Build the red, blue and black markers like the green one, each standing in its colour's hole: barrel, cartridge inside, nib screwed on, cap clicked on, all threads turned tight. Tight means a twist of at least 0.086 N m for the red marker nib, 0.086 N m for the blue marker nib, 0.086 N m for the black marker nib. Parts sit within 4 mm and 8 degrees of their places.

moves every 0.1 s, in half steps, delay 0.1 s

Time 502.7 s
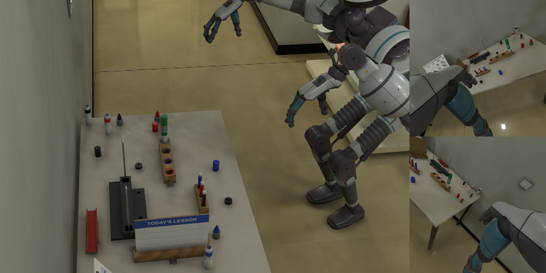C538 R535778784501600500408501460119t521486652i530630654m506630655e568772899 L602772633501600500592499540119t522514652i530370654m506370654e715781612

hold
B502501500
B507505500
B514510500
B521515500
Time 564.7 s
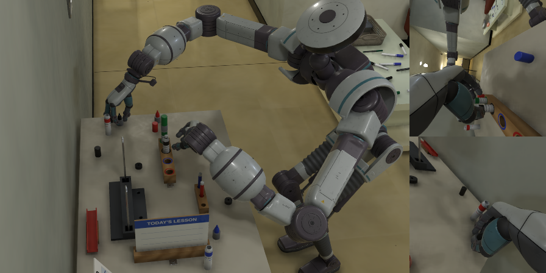C538 R428837707500600500416500445016t522539653i534574654m509576655e519775814 L491816646440570539455511411032t521468653i534416654m509416654e596827557

L487514499499528522500e491508511
L490514498500528520500
L490514498498526519500
L489520500499518513500
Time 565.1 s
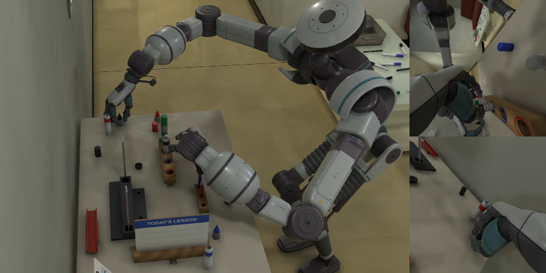C538 R428837707500600500416500445016t522539653i534574654m509576655e519775814 L488819646439560552436502423032t521468653i534416654m509416654e593829560

L488522501499508506500
L491516500
hold
hold
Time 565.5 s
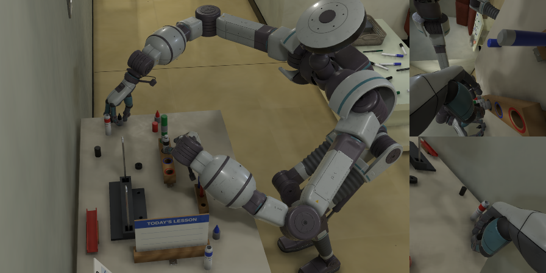C538 R428837707500600500416500445016t522539653i534574654m509576655e519775814 L486822647439559554434500425032t521468653i534416654m509416654e593830562

hold
R500480500500498500500
R503458497500496500500e501480503
R511432490500492500500t501513497m499492497
R520416480500488500500t500512497m499493497
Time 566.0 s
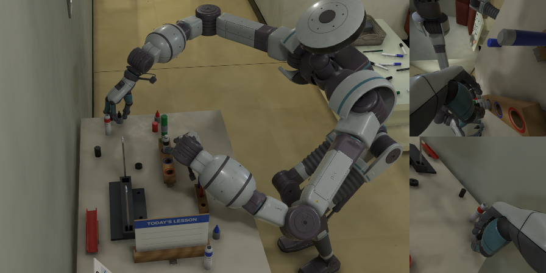C538 R429831707500600500417500444016t522539653i534574654m509576655e519772815 L486822647439559554434500425032t521468653i534416654m509416654e592830562

R532414466500484500500t501513497
R545422452501484498500
R553438443501484498500m500493497
R561450435500482500500t500514496i499494498m500492497e486480481
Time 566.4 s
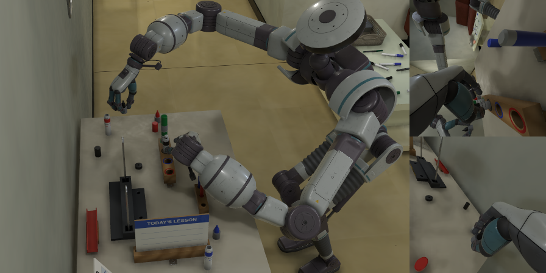C538 R438811697500600500425500433015t522539653i534574654m508576655e517768812 L487822647439559554434500425032t521468653i534416654m509416654e593830562

R565458432500484500500t501516495i499493498m500491496e483482475
R565460430500484500500t500512497i499495499m500493498e482482472
R566466429501484498500e481482470
R566464429501484498500t500513496i499494498m500492497
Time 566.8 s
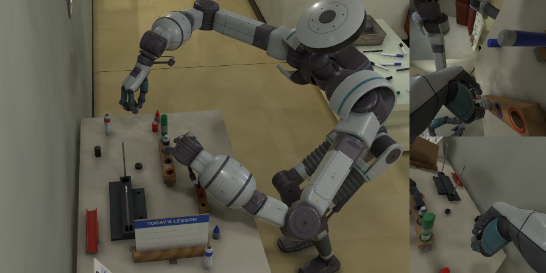C538 R452803682499600500434500425016t522539653i534574655m509577655e513764807 L486822647439559554434500425032t521468653i534416654m509416654e593830562

R565466430501486498500t500512497i499494498m500493497
R568468429500486500500
R566466429498484499500
R565472430498482499500e478480455
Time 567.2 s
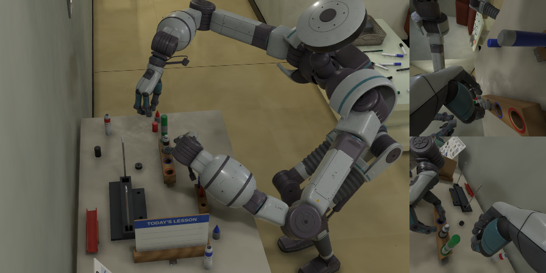C538 R465796668499600501442500419016t522539653i534573655m509576655e508761798 L487822647439559554434500425032t521468653i534416654m509416654e593829562

R561498435501482498500i499495499
R553526444500482500500
R532542466498486499500t500513496i499495498
R512540488498492499500
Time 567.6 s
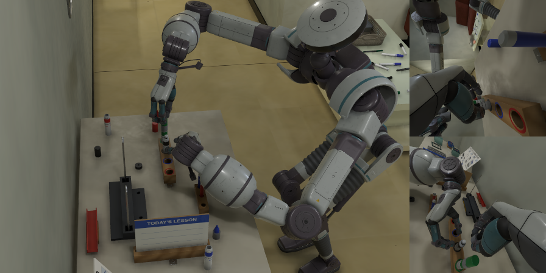C538 R478798655499600501453500412016t522539653i534574655m509576655e504762791 L487822646439559554434500425032t521468653i534416654m509416654e593829562

R503524499t500514496m500492497
Rt500512497m500493497
hold
hold
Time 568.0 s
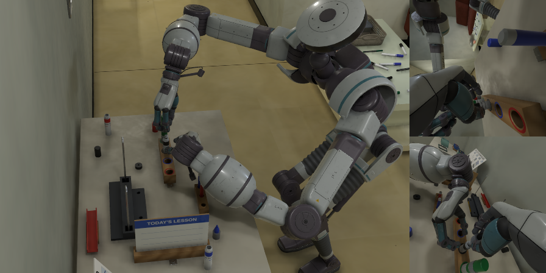C538 R478802654500600500455500411016t522539653i534574654m509576655e504763791 L487822647439559554434500425032t521468653i534416654m509416654e593829562

R497510501 L492506508
R497520501 L485510515
R497524501 L480512522
R497524501 L480512520
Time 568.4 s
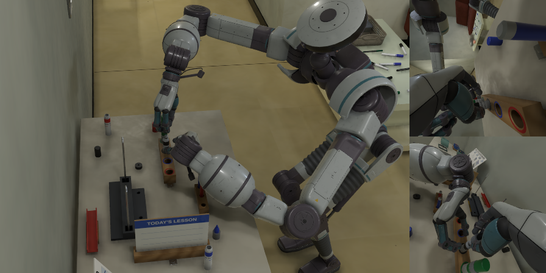C538 R478804654500600500455500411016t522539653i534573654m509576655e504765791 L485823649439559554434500425032t521468653i534416654m509416654e591830564

R499524502 L481512518
R502524501 L484510517t500499500i500501500m500501500
R500522500e500500500 L488508512t500495500i500505500m500505500
R498522499e499502497
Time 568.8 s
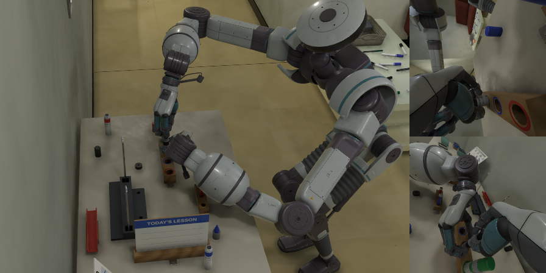C538 R478810655500600500455500411016t522539653i534573654m509576655e505766792 L480826653440559554434500425029t521467653i534418655m509417654e587831567

R499518497 Li500505500m500505500
R501516498500506500500 L500498500t500497500i500505500m500505500
R502510501500534500500e496512489 Lt500502500i500505500m500505500
R502508501501564498500t501514496m499492497 Li500505500m500505500
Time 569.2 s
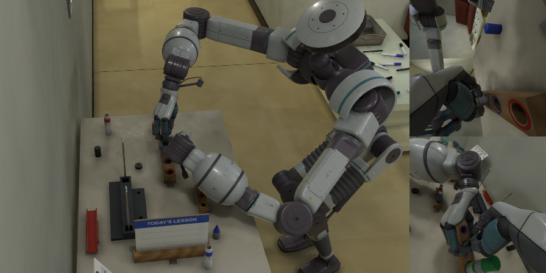C538 R478813654500600500446500416016t521539653i534573654m509576655e504768791 L480826653439559554434500425020t521464653i534424655m509423655e587831567

R500508500501580498500t501516495i499494498 Lt500499500i500501500m500501500
R499508497500588500500t502517495m499491496 Lt500492499i499503499m499503499
R501508498502594501500 Lt501485497i499505498m499505497
R501508498503598499500e469484406 Lt502483495i498507497m499508496
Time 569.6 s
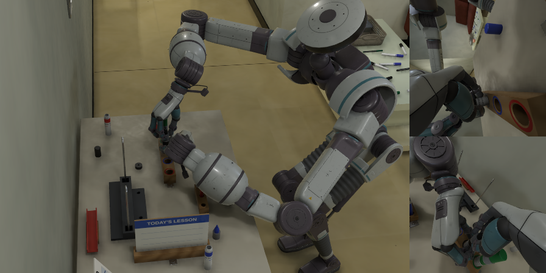C538 R478813654501600499406500465015t522539653i534573654m509576654e500767780 L480826653439559554434500425018t521463653i534425655m509424655e587831567

R499508497503598499500t501516495i498493498e471482398
R501510498503598499500e477450392 Lt501484496i499509498m500509497
R503510497504598500500e486408391 Li499509498
R503510499504598500500e499382393 Le500500500
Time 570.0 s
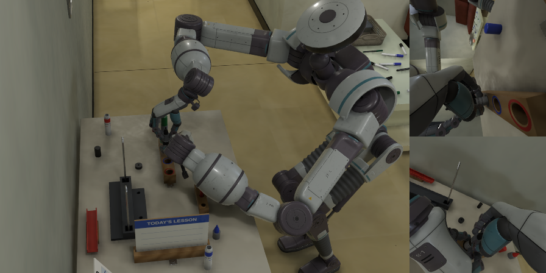C538 R478813654501600498404501528015t522539653i534573654m508576654e495756760 L480826653439559554434500425017t521462653i534426655m509424655e587831567

R500508500504578500500e506406417
R500508500503538499500e505456454
R499508502503510499500e502488481
Re501496494
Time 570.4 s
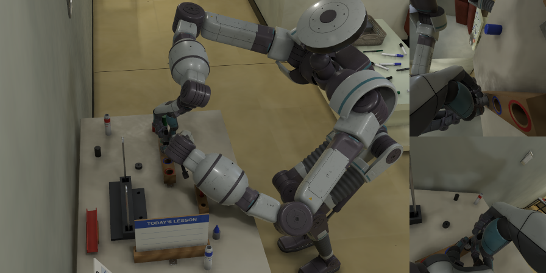C538 R478813654499600500425500566015t522540653i534574654m508576654e496743749 L481826653439559554434500425017t521462653i534426655m509424655e587832567

hold
hold
R502504501t500508498i499496499m500495499 Lt500492498i499504499m499505498
R502500501t500499500i500499500m500499500e503486497 Lt500501500i500501500m500501500
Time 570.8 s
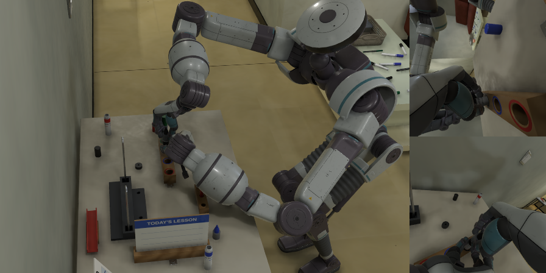C538 R478813654500600500425500566015t522540653i534574654m508576654e496743749 L481826653439559554434500425017t521462653i534426655m509424655e587831567

Ri500501500m500501500e504482495 Li500499500m500499500
Lt500501500
Rt500500499i500501500m500501500 Li500499500m500499500
R500502500500494500500t500499500i500501500m500501500 Lt500501500i500499500m500499500
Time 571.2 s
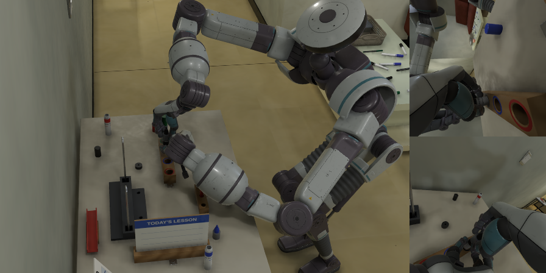C538 R478812654500600500425500566019t522538653i534575655m508578654e497740748 L480826653439559554434500425020t521464653i534424655m509422655e587831567

R500502500500462500500t500495500i500505500m500505500e508480532 L497500501t500505500i500495500m500495500
R500502500500426500500t499492500i500511499m500508499 L497500503t500507500i499492499m500494499
R501498503498408499500t499494500i499511499 Lt500504500i499492499m500496499
R500498504498404499500t500497500i499505500m500503500 L498500505t500496500i500503500m500504500
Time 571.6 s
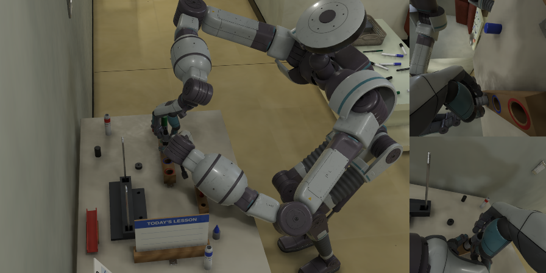C538 R478813654500600501404500526033t521531653i534585654m508585654e499738760 L480826653439559554434500425032t521469653i533417654m509417655e587831568

R499496502497402501500 Lt500492500i500504500m500505500
R500498500497402501500 Lm500505500
R499498502497406501500 Lt500494500i500504500m500506500
R499498502498412499500e525518583 Lt500499500i500505500m500506500
